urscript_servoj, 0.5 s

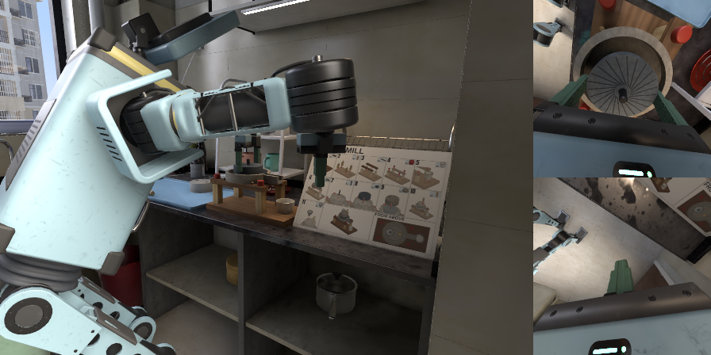R joints 141 71 -104 118 -81 93 -11, 433 -354 201, 1 -1 -100, 85 -52 1, 0. L joints 125 24 -92 92 95 -91 0, 531 89 174, 0 1 -100, 93 38 1, 110. Torso joints 374. Base. Camera -155 -873 363, 62 76 -19, 78 -63 1
servoj([2.4638, 1.2362, -1.8087, 2.0679, -1.4176, 1.6159, -0.1993]) # right
rq_move(255) # right
servoj([2.1895, 0.4204, -1.6035, 1.5991, 1.6601, -1.5821, -0.0051]) # left
rq_move(0) # left
set_torso([0.374])
set_base([0.000, 0.000, 0.0000])

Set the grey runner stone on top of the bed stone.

servoj([2.4676, 1.2362, -1.8061, 2.0680, -1.4150, 1.6194, -0.1988]) # right
servoj([2.2361, 0.5922, -1.5874, 1.6774, 1.7009, -1.6220, -0.2222]) # left
set_torso([0.373])
